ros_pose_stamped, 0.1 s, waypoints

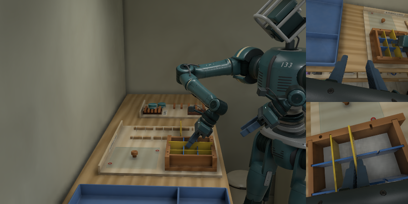R 479 -137 79, 45 -36 -81, -62 -78 0, 3. L 489 185 240, 50 -57 -65, -75 -66 0, 40. Base. Camera 1451 1065 702, -53 -80 -27, -83 55 -2
right_pose: {position: {x: 0.4788, y: -0.1370, z: 0.0795}, orientation: {x: 0.899, y: -0.315, z: 0.288, w: 0.100}}
right_gripper: {position: 0.0035}
left_pose: {position: {x: 0.4888, y: 0.1852, z: 0.2398}, orientation: {x: 0.827, y: -0.372, z: 0.383, w: 0.173}}
left_gripper: {position: 0.0404}
base: {forward: 0.0000, left: 0.0000, turn_left: 0.000}

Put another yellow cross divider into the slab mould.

right_pose: {position: {x: 0.4788, y: -0.1370, z: 0.0775}, orientation: {x: 0.901, y: -0.310, z: 0.288, w: 0.098}}
right_gripper: {position: 0.0005}
left_pose: {position: {x: 0.4882, y: 0.1852, z: 0.2397}, orientation: {x: 0.827, y: -0.372, z: 0.383, w: 0.173}}
base: {forward: 0.0000, left: 0.0001, turn_left: 0.000}
